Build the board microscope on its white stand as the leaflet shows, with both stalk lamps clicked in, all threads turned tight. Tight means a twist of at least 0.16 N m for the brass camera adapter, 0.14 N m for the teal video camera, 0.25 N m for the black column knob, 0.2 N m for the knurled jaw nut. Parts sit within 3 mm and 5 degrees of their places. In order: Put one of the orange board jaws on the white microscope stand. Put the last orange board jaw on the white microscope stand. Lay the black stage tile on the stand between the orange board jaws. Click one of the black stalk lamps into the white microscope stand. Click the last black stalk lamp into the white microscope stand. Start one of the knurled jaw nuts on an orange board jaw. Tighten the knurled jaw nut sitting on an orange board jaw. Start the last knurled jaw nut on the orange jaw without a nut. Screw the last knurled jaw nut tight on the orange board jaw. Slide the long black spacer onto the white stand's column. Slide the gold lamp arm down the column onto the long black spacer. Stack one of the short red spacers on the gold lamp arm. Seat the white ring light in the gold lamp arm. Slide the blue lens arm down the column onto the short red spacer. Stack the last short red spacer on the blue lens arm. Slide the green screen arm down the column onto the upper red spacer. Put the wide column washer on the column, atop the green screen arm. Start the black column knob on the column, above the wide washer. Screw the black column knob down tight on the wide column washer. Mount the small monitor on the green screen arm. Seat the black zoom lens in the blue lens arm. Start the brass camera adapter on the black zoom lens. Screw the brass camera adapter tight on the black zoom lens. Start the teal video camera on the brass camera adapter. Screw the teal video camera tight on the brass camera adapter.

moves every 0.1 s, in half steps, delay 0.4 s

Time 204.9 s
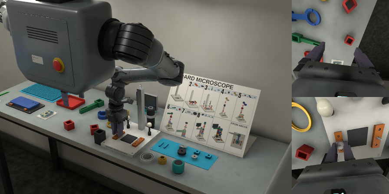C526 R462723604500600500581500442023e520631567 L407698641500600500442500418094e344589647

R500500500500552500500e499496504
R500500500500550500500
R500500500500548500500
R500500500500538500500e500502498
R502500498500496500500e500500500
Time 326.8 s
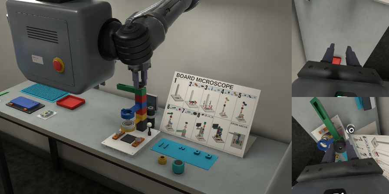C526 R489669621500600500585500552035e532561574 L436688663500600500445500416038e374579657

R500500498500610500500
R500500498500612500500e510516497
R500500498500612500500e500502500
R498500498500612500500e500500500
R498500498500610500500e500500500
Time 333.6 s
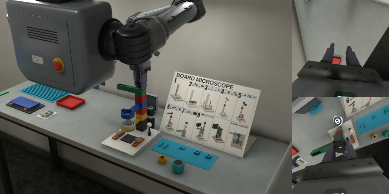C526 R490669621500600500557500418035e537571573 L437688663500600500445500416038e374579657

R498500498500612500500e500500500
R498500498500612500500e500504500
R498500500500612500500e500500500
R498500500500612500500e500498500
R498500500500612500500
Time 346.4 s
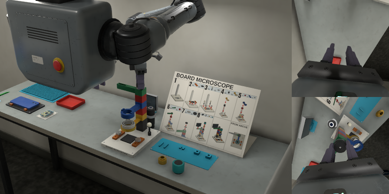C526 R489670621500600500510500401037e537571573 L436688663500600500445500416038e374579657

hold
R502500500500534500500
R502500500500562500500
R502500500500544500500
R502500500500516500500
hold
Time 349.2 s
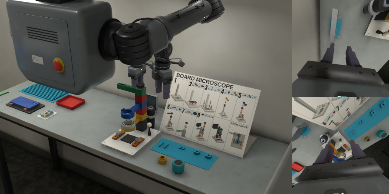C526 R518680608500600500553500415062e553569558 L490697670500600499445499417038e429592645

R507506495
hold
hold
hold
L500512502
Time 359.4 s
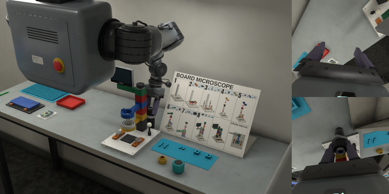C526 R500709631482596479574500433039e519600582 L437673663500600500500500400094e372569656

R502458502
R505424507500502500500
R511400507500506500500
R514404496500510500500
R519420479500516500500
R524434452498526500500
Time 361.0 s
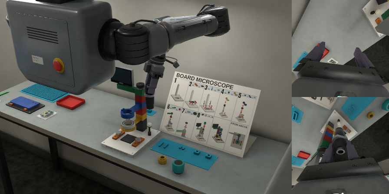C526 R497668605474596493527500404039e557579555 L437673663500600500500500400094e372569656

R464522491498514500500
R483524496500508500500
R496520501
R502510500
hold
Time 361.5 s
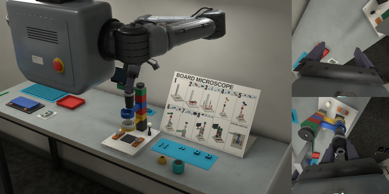C526 R476664599473596501495500400039e555582558 L437673663500600500500500400094e372569656

R500500500
hold
hold
R500500500
R498502502500498500500
R498506502
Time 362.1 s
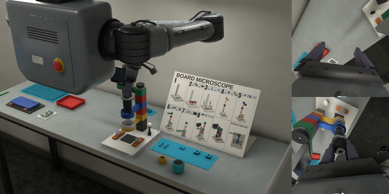C526 R474668599473596502493500400039e554586559 L437673663500600500500500400094e372569656

R500508500e498498502
R500510500
R500508500
R500510500
R500510500
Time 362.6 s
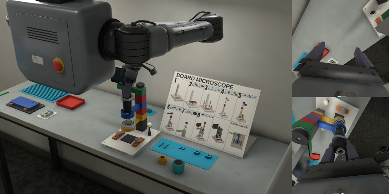C526 R474670599473596501494500400039e553586560 L437673663500600500500500400094e372569656

R500510500
R500508500
R500508500
R500510500
R500510500
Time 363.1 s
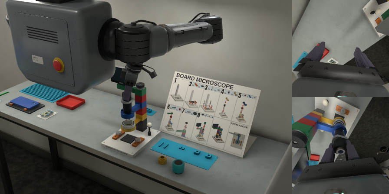C526 R474673599473596501494500400039e553588560 L437673663500600500500500400094e372569656

R500508500
hold
hold
hold
R502506500
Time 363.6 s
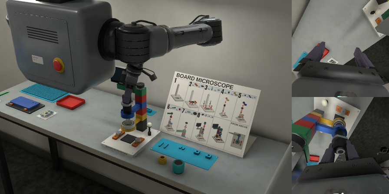C526 R474676599473596501494500400039e553589560 L437673663500600500500500400094e372569656

R502514500
R500520500
R500524500
R502526500
R502526500
R502522500
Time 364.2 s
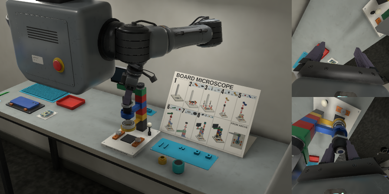C526 R474678599473596502494500400039e552592560 L437673663500600500500500400094e372569656

R500514500
R500506500
hold
hold
R500498500
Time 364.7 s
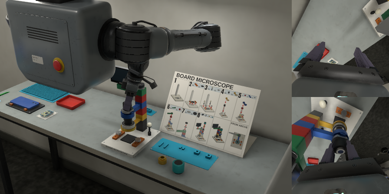C526 R474685599473596502494500400039e552595560 L437673663500600500500500400094e372569656

hold
hold
hold
R500500500500500500510
hold
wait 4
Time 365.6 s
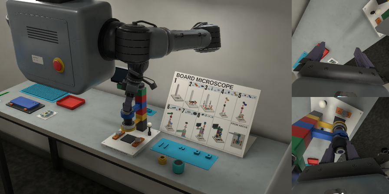C526 R474685599473596502494500400039e552596560 L437673663500600500500500400094e372569656

R500494500
R500478500
R506462497500498500500
R517452492500490498500
R535460479501478496500
R557484462501460492500
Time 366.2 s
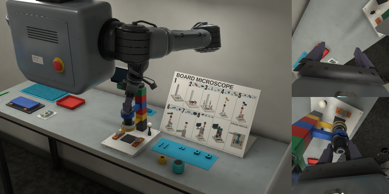C526 R474685599473596502494500400049e552596560 L437673663500600500500500400094e372569656

R569512448501446490509
R563532445503438490500e519486475
R553546446503434490500e509494489
R543558449503434492500
R537564450505434493500
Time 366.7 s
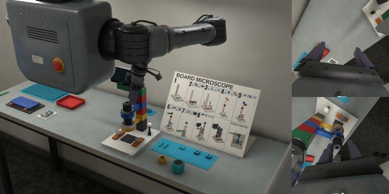C526 R482676594476597498512500401049e556588556 L437673663500600500500500400094e372569656

R536568453507432493500
R536568453507432495500
R536566453507434495500e508522483
R538568452507434495500e506522483
R536568455508434497500e516540459
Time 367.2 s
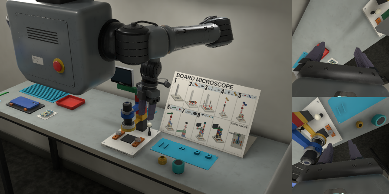C526 R496689579489599490568500426049e559589551 L437673663500600500500500400094e372569656

R534566457510436499500e523552436
R530562457510440501500e525556418
R526552466510450501500e519550419
R515534480506470499500e511530448
R507518493504488499500e503512479
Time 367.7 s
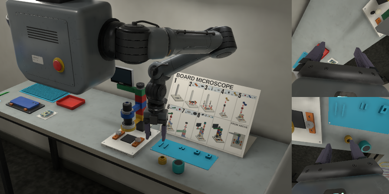C526 R506708566499600494598500482058e562597544 L437673664500600500500500400094e372569656

hold
hold
hold
hold
R500512500
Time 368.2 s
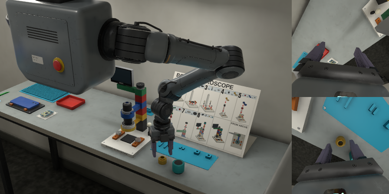C526 R512721558501600500598499519058e566607529 L437673663500600500500500400094e372569656

R500524500
R500530500
R500534500
R500528500
R500516498
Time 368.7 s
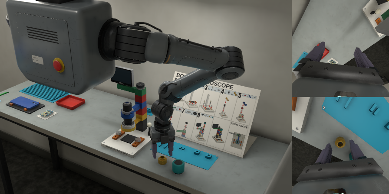C526 R512723558500600501598499519058e565609529 L437673663500600500500500400094e372569656

R500508500
hold
hold
R500500500500500500467
hold
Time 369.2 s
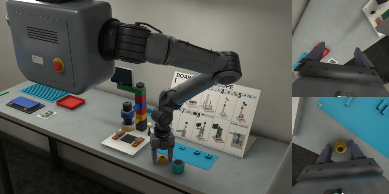C526 R512729558500600501598499519058e564612529 L437673663500600500500500400094e372569656

hold
hold
hold
hold
hold
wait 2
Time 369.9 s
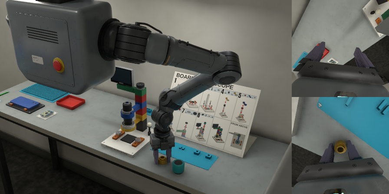C526 R512730558500600501598499519036e564613529 L437673663500600500500500400094e372569656

hold
R500484500500498500500
R498468502500494500500
R490454514500480500500
R477444523498462500500
R468438533498448500500
R465436537500440500500
R463436538500436500500e483456563
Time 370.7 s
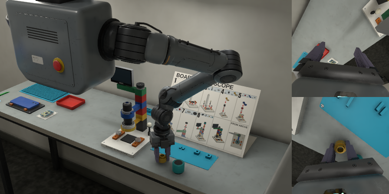C526 R511725559500600501597499523035e565609530 L437673663500600500500500400094e372569656

R463434538500434500500e479448566
R463434538500434500500e474450560
R463436538500436500500
R463436538498436500500
R463436538498434500500
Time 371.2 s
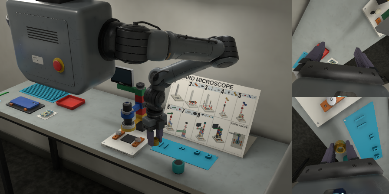C526 R502707568500600501571500570035e561598546 L437673663500600500500500400094e372569656

R465436537500436500500
R463436538500436500500
R463440540500436500500
R461446542500436500500
R458458548500436500500
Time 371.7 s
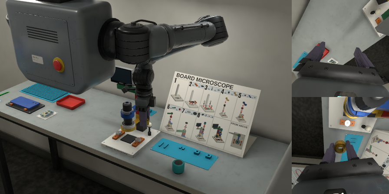C526 R492689579500600500515500599035e553584560 L437673663500600500500500400094e372569656

R453470555500438500500
R457488553500448502500
R465506541500462502500e456494530
R481514523500480500500
R493516509
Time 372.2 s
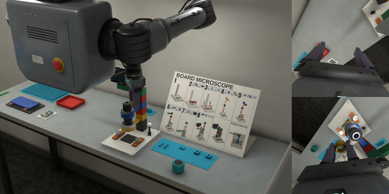C526 R481675591500600500454500589035e542573570 L437673663500600500500500400094e372569656

R500510502500498500500
hold
R500500500
hold
hold
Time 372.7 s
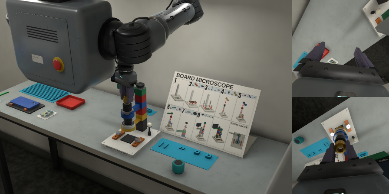C526 R475676599500600500435500576035e535573575 L437673663500600500500500400094e372568656

R500502500
R500504500
R500506500
R500508500
R500508500
R500506500
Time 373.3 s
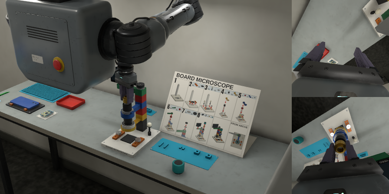C526 R475677599500600500434500575035e535574575 L437673663500600500500500400094e372568656

R500500500
hold
hold
hold
hold
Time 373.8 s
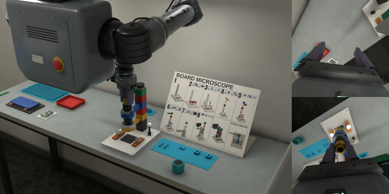C526 R475679599500600500434500575035e535575575 L437673663500600500500500400094e372568656

hold
R500500500500508500500
R500500500500550500500
R500500500500594500500
R500500500500612500500
R500500500500614500500
R500500500500614500500e498500500 Le500498500
R500500500500616500500
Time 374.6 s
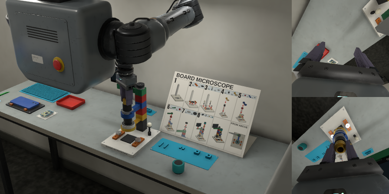C526 R474679599499600500467500594035e536578575 L437673663500600500500500400094e372568656

R500500500498616500500e500498500
R502500500498616500500e496492503 Le502498500
R502500500500616500500e498498500 Le502500500
R500500500500616500500e498494500
R500500500500616500500
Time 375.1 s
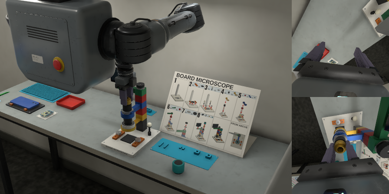C526 R475679599500600501569500572035e537580575 L437673663500600500500500400094e372568656

R500500500498614500500e498500500 Le500500500
R502500500498616500500e500494500
R502500500500616500500
R502500500500616500500e500496500 Le498500500
R502500500500616500500
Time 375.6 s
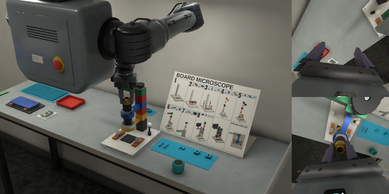C526 R475679599500600500598500481035e537580575 L437673663500600500500500400094e372568656

R502500500500616500500e500500500 Le498500500
R500500498500616500500e496494503 Le500500500
R500500498500616500500
R500500498498614500500e500498500 Le500498500
R500500498498616500500e500496500
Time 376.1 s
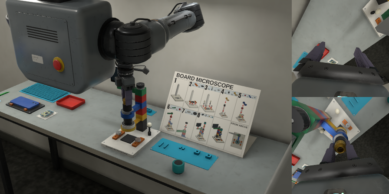C526 R475679599500600500526500403035e537580575 L437673663500600500500500400094e372568656

R502500500500616500500e504510497 Le502498500
R502500500500616500500e500498500 Le502498500
R502500500500610500510
R502500500500572500509e504504497
hold
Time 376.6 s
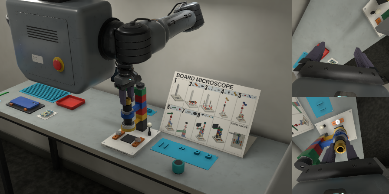C526 R475679599500600500425500434035e537580575 L437673664500600500500500400094e372568656

R502500500500464500500
R502500500500412500500
R500500500500392500500e485470508
R498500500500388500500 Le496502501
R500500500500388500500
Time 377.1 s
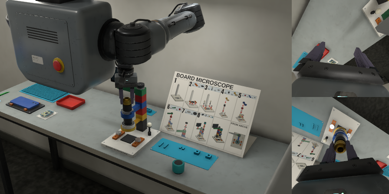C526 R475679599499600500401499489037e537581574 L436673663500600500500500400094e372568656

R500502498500388500500
R500498500500388500500e485468506
R500500502500388500500
R500500502500388500500
R500500500500388500500e480468505
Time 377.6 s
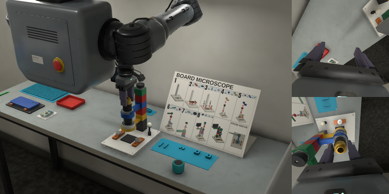C526 R475679599500600500469500405044e534573576 L437673663500600500500500400094e372568656

R500500500500388500500
R500500500500390500500
R498500500500390500500e482466503
R498500500500388500500
R500500500500388500500
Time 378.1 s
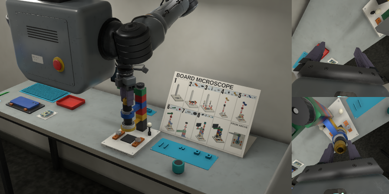C526 R475679599501600500569499428044e529564577 L437673663500600500500500400094e372568656

R500500500500388502500e476470501
R500498500500388502500
R500498500500390500500
R500500500500390500500e488494502
R500500500500388500500
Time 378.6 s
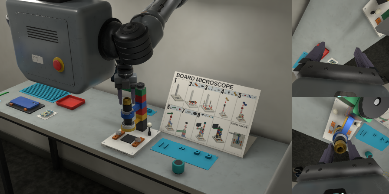C526 R475679599500600500596500526044e523556578 L437673663500600500500500400094e372568656

R500500500500388500500e502500500
R500500500500388500500
R500500500500388500500e504502499
R500500500500388500479e506504499
R500500500500390500500e506504499
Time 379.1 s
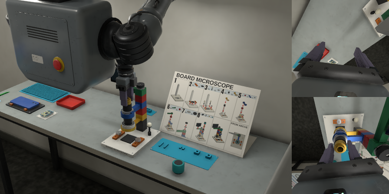C526 R475679599500600500523500597044e519552579 L437673663500600500500500400094e372568656

R500500500500396500500
R500500498500436500500
R500500500500478500500
hold
hold
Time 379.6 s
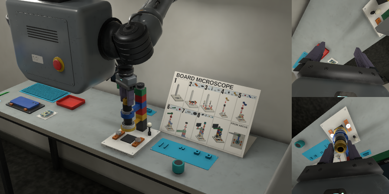C526 R475679599500600500434500575044e520553578 L437673663500600500500500400094e372568656

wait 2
R500500500500548500500
R500500500500596500500
R500500500500610500500
R500500500500610500500
R500500500500610500500
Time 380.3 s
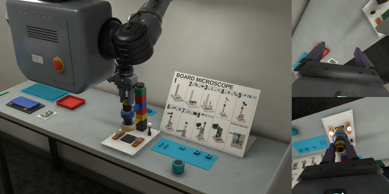C526 R475679599500600500420500561036e518551579 L437673663500600500500500400094e372568656

R500500500500610500500e522526497
R500500500500610500500
R500500500500610500500
R500500500500610500500
R500500500500610500500e518524496
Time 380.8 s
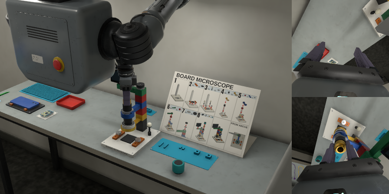C526 R475679599500600500508500600036e526560578 L437673663500600500500500400094e372568656

R500500500500612500500
R502500500500612500500
R502500500500610500500
R502500500500610500500e512522496
R502500500500610500500
